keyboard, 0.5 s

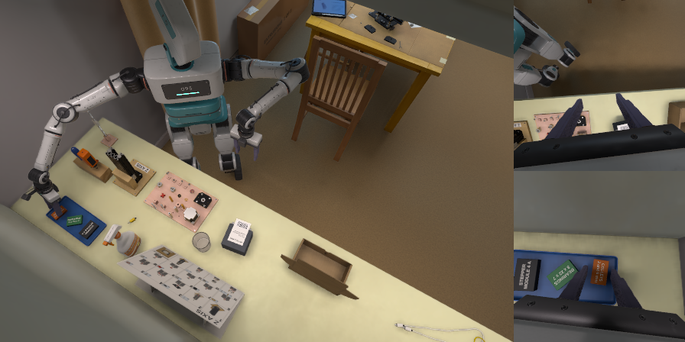R -983 1458 541, -19 95 -25, -80 0 60, 55. L -32 1221 730, 0 100 -1, 90 0 -44, 80. Base. Camera 2233, 1 89 46, 100 -1 0

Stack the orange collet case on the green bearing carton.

R> a2 f29
